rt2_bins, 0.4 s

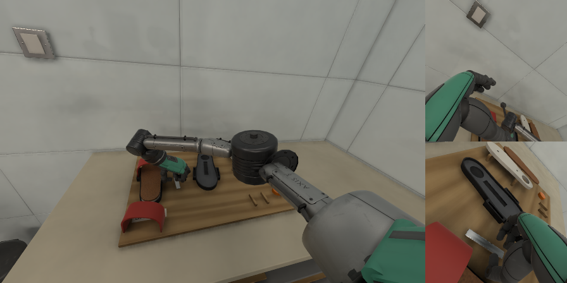R 601 -195 828, -1 0 -100, -15 -99 0, 14, tips 17 26 107, 17 67 107, 6 44 74, -10 40 67, -21 39 60. L 565 156 1194, -3 -97 -23, -100 2 3, 96, tips 15 12 123, 21 -106 124, 4 -106 125, -13 -107 122, -28 -104 102. Head -31 21. Camera 159 -48 1275, 72 -49 -49, -51 -85 9

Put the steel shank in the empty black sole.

0 141 123 113 128 128 128 217 128 128 128 128 128 128 128 128 128 128 128 128 128 128 128 128 128 128 128 128 128 0 128 128 128 128 128 128 128 128 128 128 128 128 128 128 128 128 128
